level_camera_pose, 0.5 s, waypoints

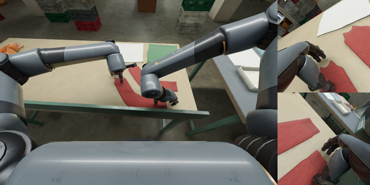R 140 474 240, 0 100 0, 97 0 23, 70, tips 17 4 124, 27 90 125, 6 90 124, -16 90 121. L -134 473 420, -1 100 1, 48 1 -88, 70, tips 17 -4 124, 28 -90 125, 6 -90 125, -16 -90 121. Base. Head 0 58. Camera 1302, 0 85 53, 100 0 0
R535619310500600500597500523070t500500500i500500500m500500500r500500500 L466618355499600501548501412070t500500500i500500500m500500500r500500500 B500500500 E500500

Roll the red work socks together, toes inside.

R535622310500600500597500523070 L468622354499600501548501412070i500500501 B500500499 E501500
